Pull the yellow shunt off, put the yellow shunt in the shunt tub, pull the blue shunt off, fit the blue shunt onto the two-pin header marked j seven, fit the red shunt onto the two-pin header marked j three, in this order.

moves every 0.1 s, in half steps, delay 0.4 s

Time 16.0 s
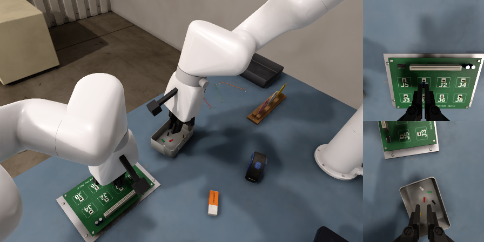C546 R508626363484598488439500579012e602508354 L474631322500600500431500428004e467538220

hold
hold
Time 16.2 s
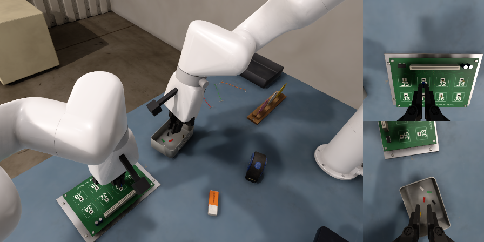C546 R508626363483598488439500579012e602508354 L475630322500600500431500428004e467538220

hold
hold
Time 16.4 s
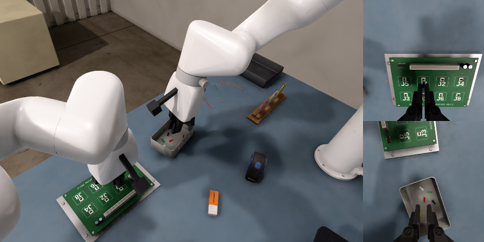C546 R508626363484598488439500579012e602508354 L475630322500600500431500428004e467538220

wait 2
L500502500
L500504500
L500508500
L500508500
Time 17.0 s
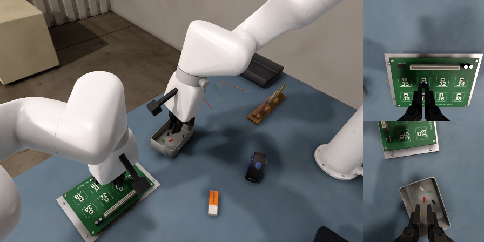C546 R508626363484598488439500579012e602508354 L475630322500600500431500428004e467538221

L500510500
L500510500
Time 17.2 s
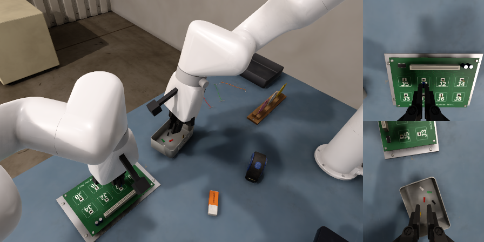C546 R508626363484598488439500579012e602508354 L475631322500600500431500428004e467538221

hold
L498506500
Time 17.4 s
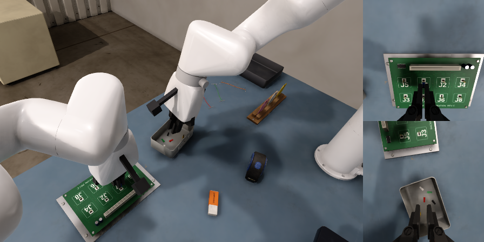C546 R508626363484598488439500579012e602508354 L475632322500600500431500428004e467538221

hold
hold
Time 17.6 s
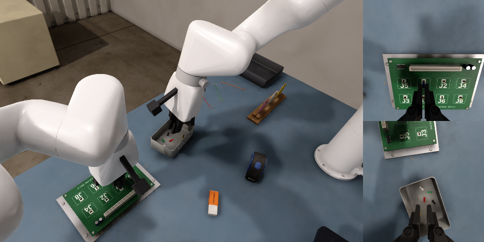C546 R508626363484598488439500579012e602508354 L475632322500600500431500428004e467538221

hold
L498506500
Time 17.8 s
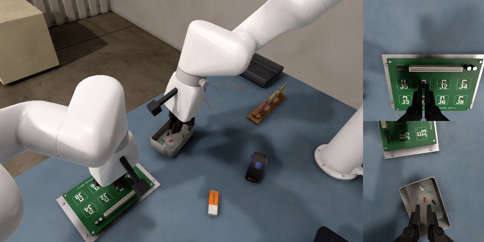C546 R508626363484598488439500579012e602508354 L475632322500600500431500428004e467539221

L498508500
L498510500
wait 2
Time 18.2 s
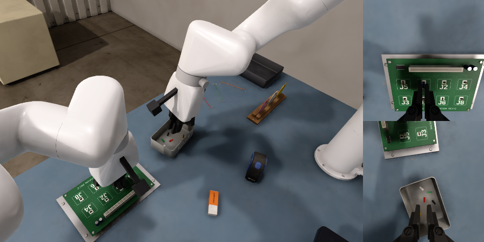C546 R508626363483598488439500579012e602508354 L475633322500600499430500428004e466539221

L498506500
L498502500
L498500500
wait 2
L498502500
L498506500500500500510
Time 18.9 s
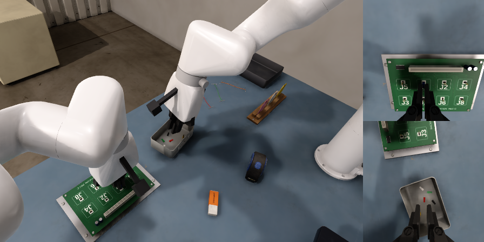C546 R508626363484598488439500579012e602508354 L475633322500600500431500428004e466539221

L498506500500500500506
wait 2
L502496502
L502484500
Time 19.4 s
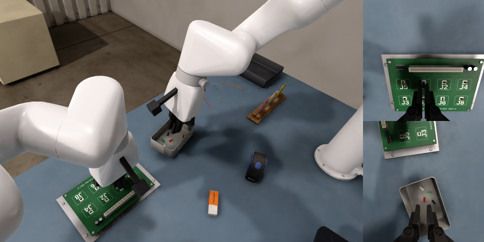C546 R508626363484598488439500579012e602508354 L474633322501600500431500428005e466539221

L500474500
L498478500
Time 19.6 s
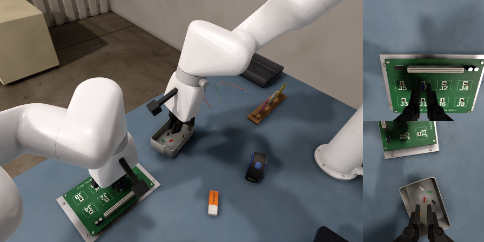C546 R508626363484598488439500579012e602508354 L474634322501600500431500428012e466539221

hold
hold
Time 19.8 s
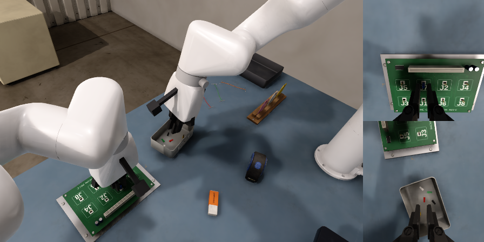C546 R508626363484598488439500579012e602508354 L474632322500600500431500428012e467539221

hold
R490512494496502502500 L502478500
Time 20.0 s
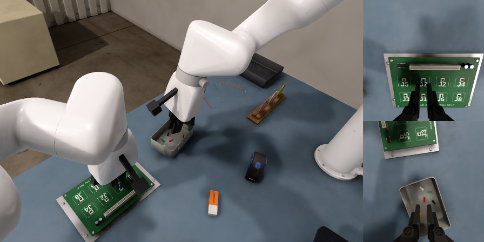C546 R508626363484598488439500579012e602508354 L474630322500600500431500428012e467538220

R481524489494504506500 L500452500500496500500
R481536487 L496426500500470502500
R484540491496502504500 L492416494500442500500
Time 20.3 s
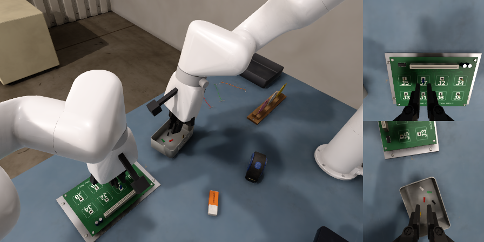C546 R508626363484598488439500579012e602508354 L474630322500600500431500428012e467538220

R490540494498502504500 L490412496500420500500
R496532500e478512495 L488420493500408498500
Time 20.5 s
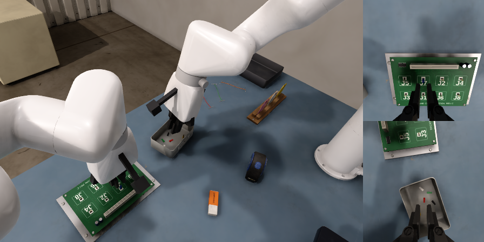C546 R506628362482597486440500580012e600509354 L475625322500600500431500427012e468536219

R498520498 L492424492500404498500
R500514500500500500500 L488424493498402500500
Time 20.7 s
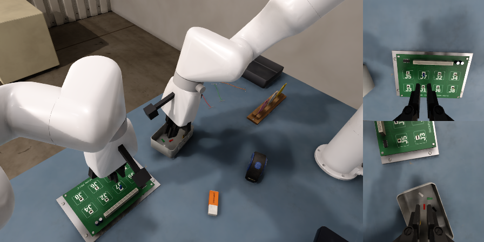C546 R504632361480597485441501581012e597511354 L474616322500600500447500415012e471531217

L490424494498402500500e548456498
L488424495500402500500
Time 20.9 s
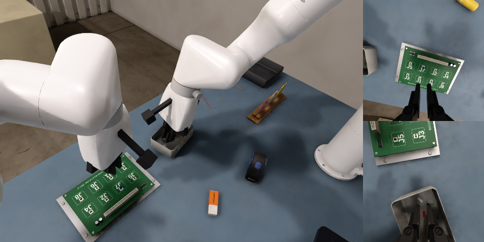C546 R504636361479597485441500581012e594512354 L473608321500600501477501403012e476526216

L486426493500402498500
L492426494500406498500
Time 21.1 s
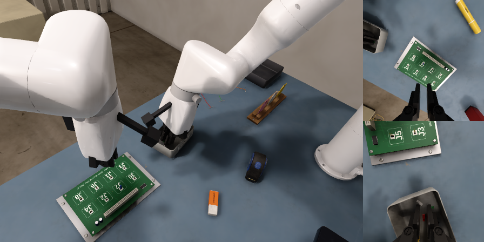C546 R504637361479597485441500581012e593513354 L472602320500600501504501400012e481521215

L490436492500416498500
L492444494500428500500e538478506
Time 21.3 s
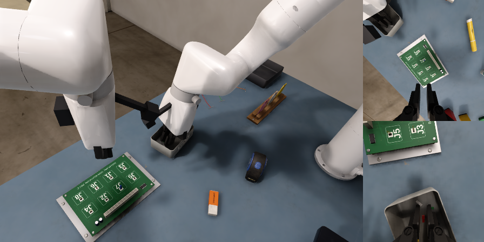C546 R504637361479597485441500581012e593513354 L471594320500600500538500408012e486516214

L494460496498448500500
R502502500500500500488 L496476496498468500500
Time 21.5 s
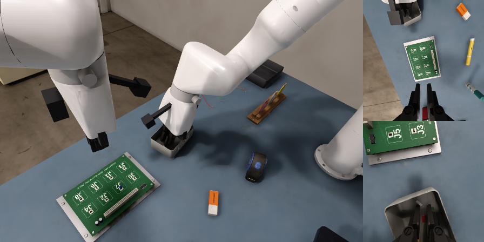C546 R504637361479597485441500581012e593513354 L470586319500600501568501426012e492512215

L496490498500484500500
hold
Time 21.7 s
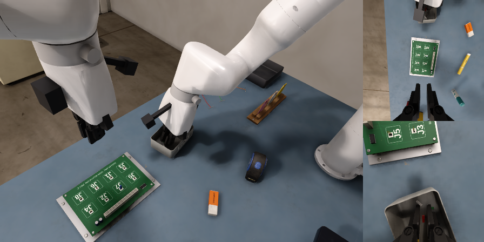C546 R504637361479597485441500581012e593513354 L469579319500600501586500449012e497510215

R500502500 L500500500
hold
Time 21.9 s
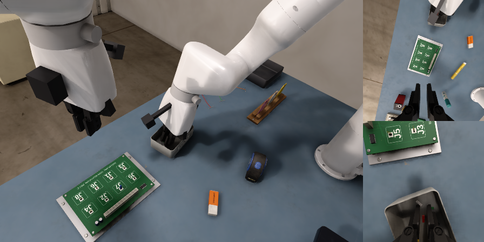C546 R504637361479597485441500581012e593513354 L468575318500600500594500466012e499509216

hold
hold
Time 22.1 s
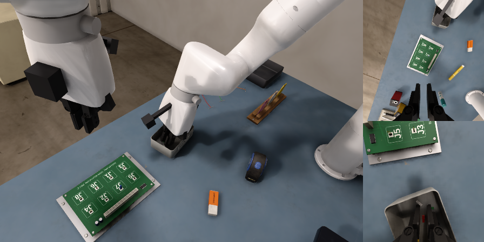C546 R504637361479597485441500581009e593513354 L468575318500600501595501469012e499508216

hold
hold
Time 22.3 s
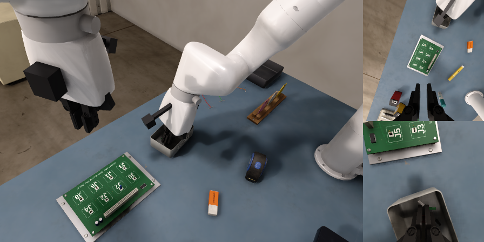C546 R504637361479597485441500581005e593513354 L468575318500600501595500469012e499508216

hold
R500490500
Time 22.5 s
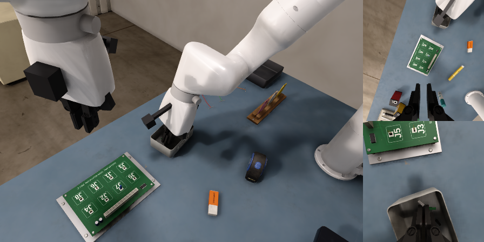C546 R504637361479597485441500581004e593513354 L468575318500600501595500469012e499508216

R500476500
R498456500
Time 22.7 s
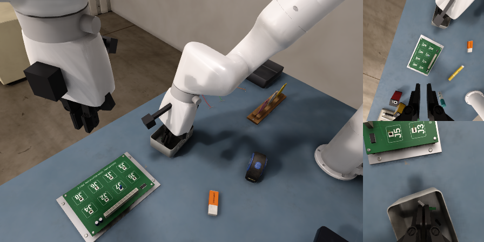C546 R504637361479597485441500581004e593513354 L468575318500600501595500469012e499508216

R498444498498502500500
R494424494492510498500
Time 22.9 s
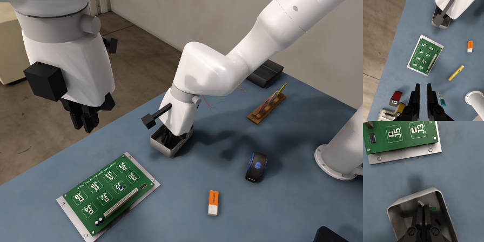C546 R504637361480597485441500581004e593512354 L468575318500600501595500469012e499508216

R489408488484522497500
R477416483472540493500
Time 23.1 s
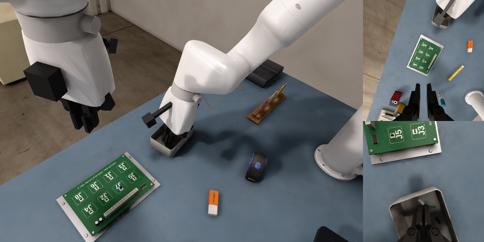C546 R504634361479597485441500581004e596511354 L468575318500600501595500469012e499508216

R473442473457558486500
R466460468447568480500
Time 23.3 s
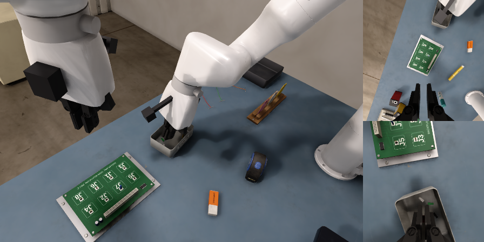C546 R504626360479596483444502583004e600509353 L468575318500600501595500469012e499508216

R464466466445568479500
R464472468445568475500
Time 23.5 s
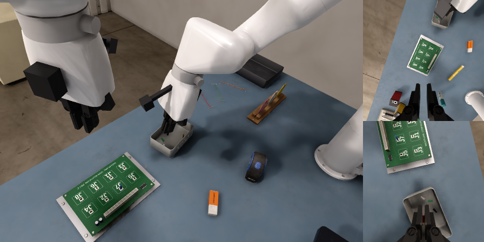C546 R502616359477595478455510589004e604507354 L468575318500600501595500469012e499508216

R464474466445566471500
R464472468444562467500
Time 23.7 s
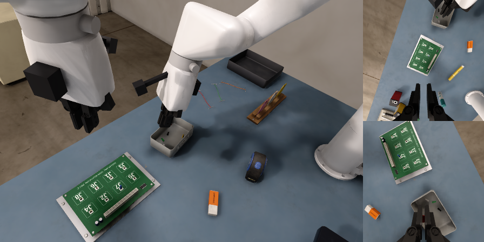C546 R498612355477591467479529593004e603507354 L468575318500600501595500469012e499508216

R464472468444558463500
R464472468444556459500
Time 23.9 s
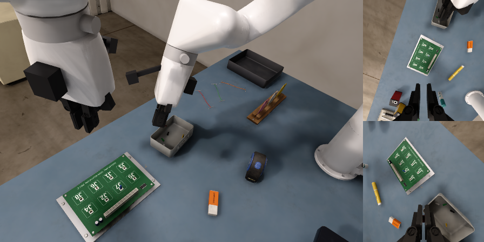C546 R496610353476587458498543590004e601508355 L468575318500600501595500469012e499508216

R466472466444552455500
R466472468444548453500
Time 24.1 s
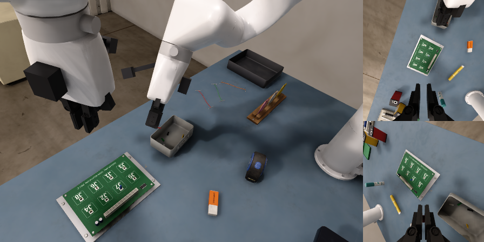C546 R492607349474581447524558578004e598510356 L468575318500600501595500469012e499508216

R465472470442544451500
R464472468441542447500
